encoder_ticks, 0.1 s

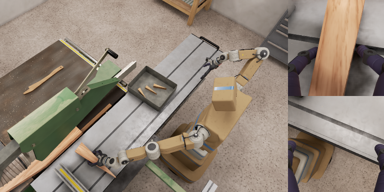R joints 10 124 20 141 -51 27 -125, 313 -311 175, 36 24 -90, 36 -93 -11, 126, tips 0 -74 146, 0 74 147. L joints 75 47 84 12 19 -41 -8, 530 794 23, 77 29 -57, 28 -95 -10, 59, tips 0 43 146, 0 -33 147. Torso joints 435. Camera 55 892 1607, 29 -41 -87, -76 -65 5
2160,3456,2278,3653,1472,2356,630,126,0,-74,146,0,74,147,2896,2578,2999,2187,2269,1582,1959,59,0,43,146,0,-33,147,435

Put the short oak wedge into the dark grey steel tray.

2160,3455,2278,3653,1472,2356,629,126,0,-74,146,0,74,147,2895,2579,2997,2185,2266,1582,1963,39,0,32,146,0,-34,147,435
